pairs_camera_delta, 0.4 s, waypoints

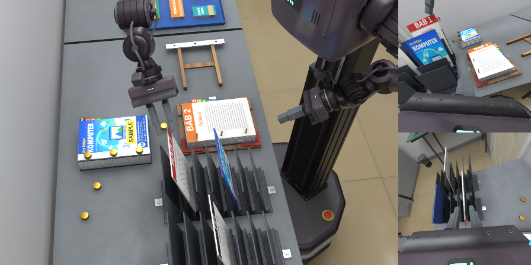R -84 -11 1202, 28 93 25, -96 25 14, 22. L 233 -40 1353, -86 36 36, 11 -55 83, 0. Base. Camera 1252, 0 -58 -82

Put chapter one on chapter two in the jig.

R: position x=+10 y=+24 z=+20 rotation rx=-0.1 ry=+0.1 rz=+0.1 | L: position x=+0 y=+0 z=+0 rotation rx=-0.2 ry=+0.0 rz=+0.5 | base forward=+0 left=+0 turn_left=+0.0
